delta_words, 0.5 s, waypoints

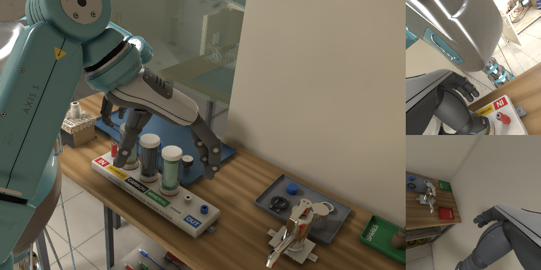R -20 305 404, 0 100 0, 100 0 2, 96, tips 15 -12 123, 21 106 124, 4 106 125. L -209 604 1002, 0 100 -7, 42 7 91, 42, tips 16 -18 124, 24 -75 126, 6 -76 126. Base. Camera 771, 5 53 84, 99 -10 0

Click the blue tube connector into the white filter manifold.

R right 0 L right 68 up 13 away 34 tipaway 2 ccw 35 tipleft 1 open 4t500501500i500498500m500498500 B500500500
